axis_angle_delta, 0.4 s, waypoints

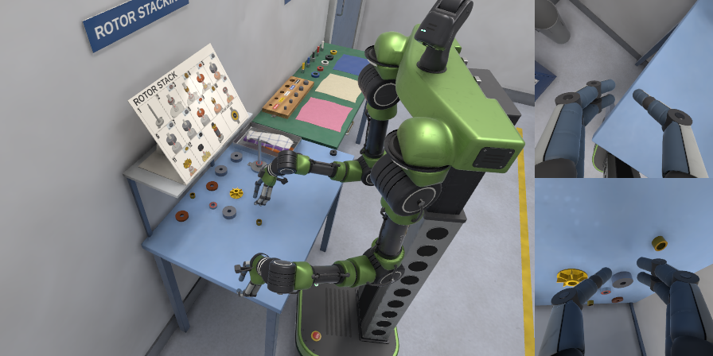R 468 -153 63, 37 33 -87, -38 91 18, 34, tips 0 -25 145, 12 26 146, -12 26 146. L 464 262 107, 47 0 -88, 23 -97 12, 24, tips 0 21 146, 12 -20 147, -12 -20 146. Base. Camera 351 830 1153, 6 -71 -70, -99 -10 2

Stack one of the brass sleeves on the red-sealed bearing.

right position: -1.2 8.0 -1.7; rotation: 0.59 0.24 0.77 0.6; gripper: 3.4; thumb: 0.0 -0.1 0.0; index: 0.0 -0.1 0.0; middle: 0.0 -0.1 0.0
left position: 0.0 0.0 0.0; thumb: 0.0 0.0 0.0; index: 0.0 0.0 0.0; middle: 0.0 0.1 0.0
base: 0.0 0.0 0.0
